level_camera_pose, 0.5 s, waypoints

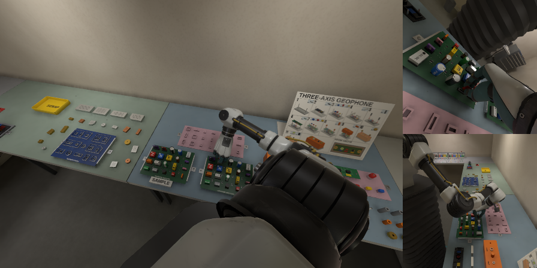R 98 688 383, -18 98 -2, -23 -6 -97, 0, tips 15 40 125, 24 55 126, 6 55 125, -10 43 56, -22 41 51. Base. Head -41 52. Camera 737, 0 79 62, 100 0 0
R524672346482598498477494403000t500500500i500500500m500500500r500500500l500500500 B500500500 E500500

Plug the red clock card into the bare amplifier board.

R525673346480598492477487403000t501513495i499493498m500495497
